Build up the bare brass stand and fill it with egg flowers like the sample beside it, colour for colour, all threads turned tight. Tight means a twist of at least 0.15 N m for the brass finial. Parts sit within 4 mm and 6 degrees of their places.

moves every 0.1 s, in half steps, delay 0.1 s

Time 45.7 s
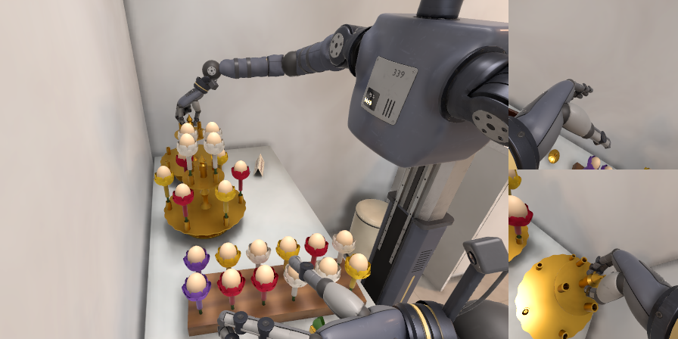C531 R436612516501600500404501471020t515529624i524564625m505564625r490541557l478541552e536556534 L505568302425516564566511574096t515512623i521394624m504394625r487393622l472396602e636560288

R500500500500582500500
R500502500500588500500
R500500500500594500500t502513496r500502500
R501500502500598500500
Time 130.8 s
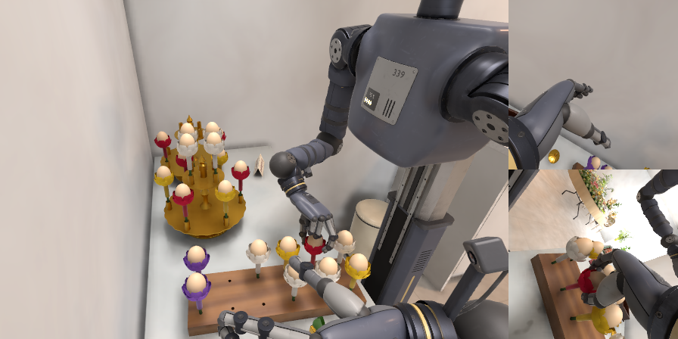C531 R542634384500591458574472439047t516515625i524575625m506578625r490542559l478540553e566610479 L505568302425516564566511574096t515512623i521394624m504394625r487393622l472396602e636560288

R499448505502508499500
R492452521500514500500
R481462546500522500500
R472472570500528500500t499506499i500496500m500497500e534484557
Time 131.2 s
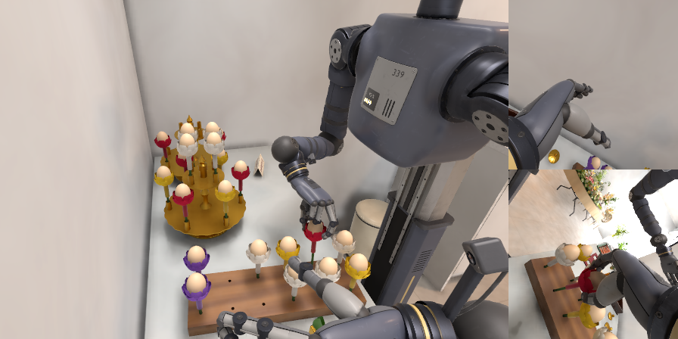C531 R540624387497591459569472434046t516516625i524575625m506578625r490542559l478540553e567609479 L505568302425516564566510574096t515512623i521394624m504394625r487393622l472396602e636560288

R464480589500528500500e541476569
R459484596500528500500e539470574
R458488597500528500500e538466573
R457490595500528500500e541464566
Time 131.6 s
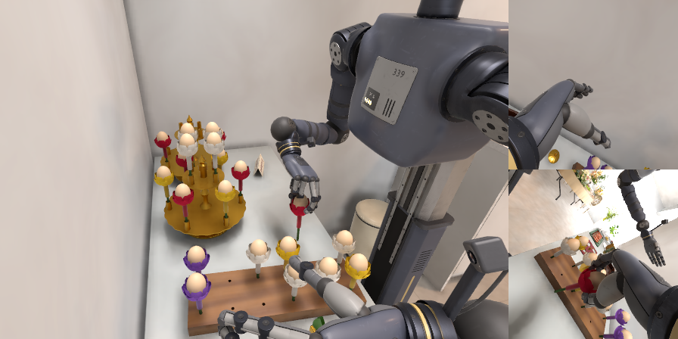C531 R532619406489591460553472420045t515516624i524575626m506577625r490542559l478540553e574605493 L505568302425516564566511574096t515512623i521394624m504394625r487393622l472396602e636560288

R457490595500528500500e542460559
R459488596500528500500e542460552
R459488596501530502500e543462542
R458488597501530502500e542466531
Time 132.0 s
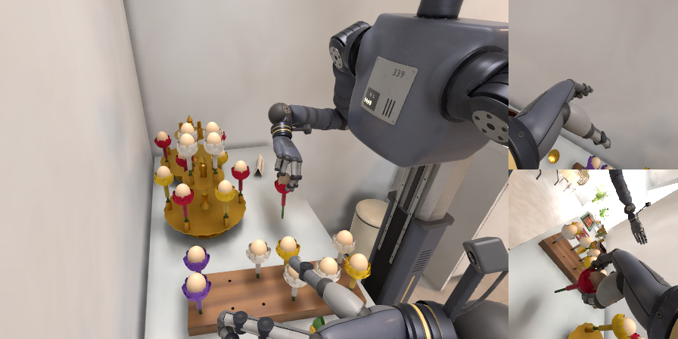C531 R523617427481591463536472411045t515516624i524575626m506577625r490542559l478540553e583596506 L505568302425516564566511574096t515512623i521394624m504394625r487393622l472396602e636560288

R458488597500530500500e540470520
R459488596502532499500t501506499
R458488594502534499500
R457486595500534500500
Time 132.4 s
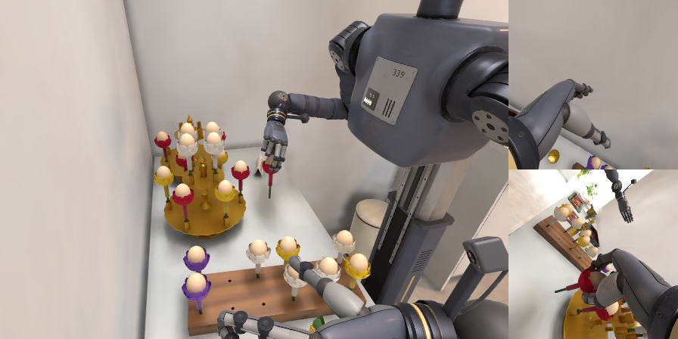C531 R515614446474591468517472406045t515516624i524575626m506577625r490542559l478540553e592589511 L505568302425516564566511574096t515512623i521394624m504394625r487393622l472396602e636560288

R457486595500534500500
R457486595501534502500
R455486594503534501500
R455486594502534499500
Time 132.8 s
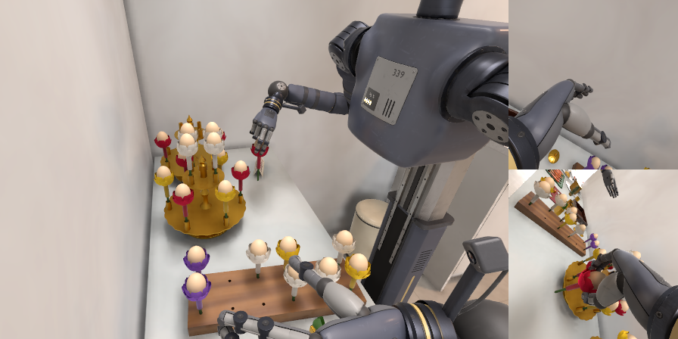C531 R504611470465591477490472405045t515516624i524575626m506577625r490542559l478540553e596586512 L505568302425516564566511574096t515512623i521394624m504394625r487393622l472396602e636560288

R453486593500534500500
R453486593500534500500
R450486592501534502500
R449486591503534501500
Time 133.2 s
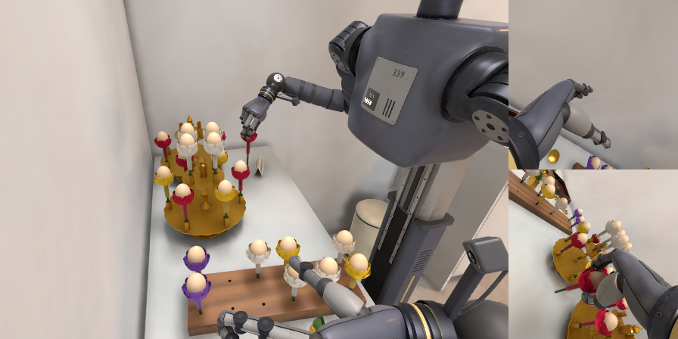C531 R494608490461591486466472410044t515516624i524575626m506577625r490542559l478540553e595586514 L505568302425516564566511574096t515512623i521394624m504394625r487393622l472396602e636560288

R445486588502534499500
R441488586500534500500
R438490583500534500500
R433490579501534502500
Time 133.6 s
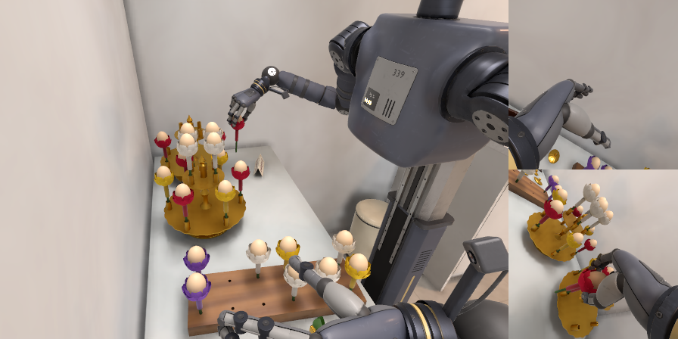C531 R483605508459591495447472420044t515516624i524575626m506577625r490542559l478540553e588585517 L505568302425516564566511574096t515512623i521394624m504394625r487393622l472396602e636560288

R426490576501532502500
R421494570503532501500
R417496563502530499500
R413498556500530500500
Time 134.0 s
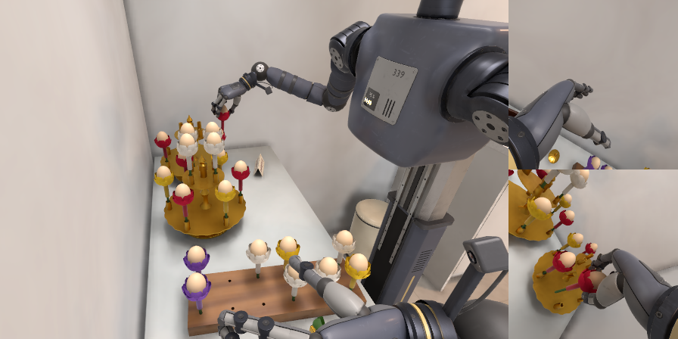C531 R466603527459591506427472437044t515517624i524575626m506577625r490542559l478540553e577584522 L505568302425516564566511574096t515512623i521394624m504394625r487393622l472396602e636560288

R408500552501528502500
R405504547503528501500
R403506541503528501500
R408510533503528501500
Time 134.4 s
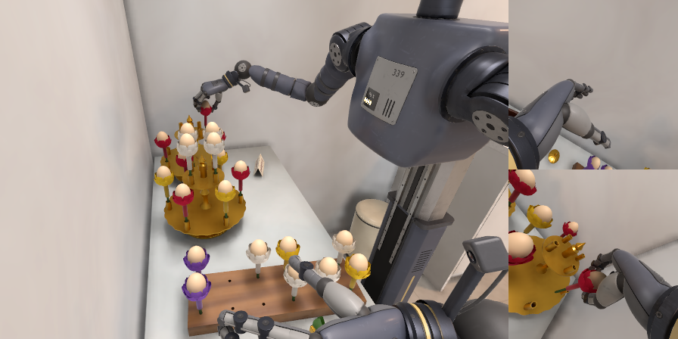C531 R446604539462591515416472454044t515517624i524575626m506577625r490542559l478540553e560581525 L505568302425516564566511574096t515512623i521394624m504394625r487393622l472396602e636560288

R420516526501528502500
R441520518501524502500
R466522509501518502500
R484516500500512500500
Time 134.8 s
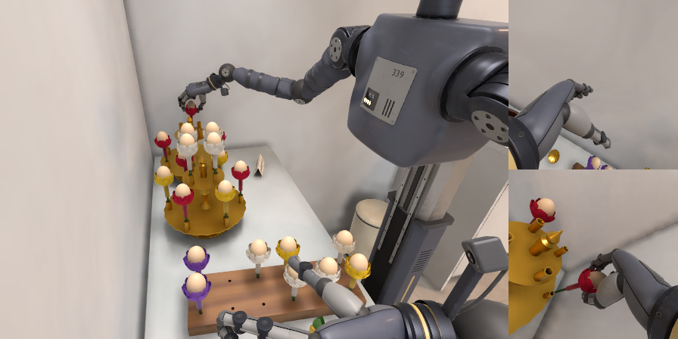C531 R431607545465591522409472471044t515517624i524575626m506577625r490542559l478540553e546579524 L505568302425516564566510574096t515512623i521394624m504394625r487393622l472396602e636560288

R495508499
R499502498
hold
hold
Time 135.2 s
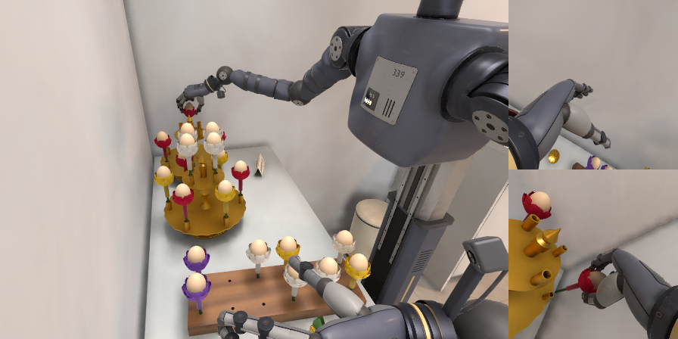C531 R429609545466591523407472474044t515517624i524575626m506577625r490542559l478540553e544579523 L505568302425516564566511574096t515512623i521394624m504394625r487393622l472396602e636560288

hold
R505506497502500496500
R509514495503500494500
R503516498501500495500
R495516503
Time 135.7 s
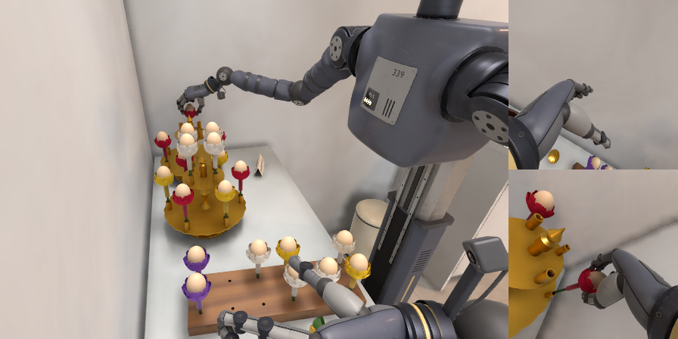C531 R430611544468592524407475474044t515517624i524575626m506577625r490542559l478540553e544580523 L505568302425516564566511574096t515512623i521394624m504394625r487393622l472396602e636560288

R491520505
R495522503
R498516501
hold
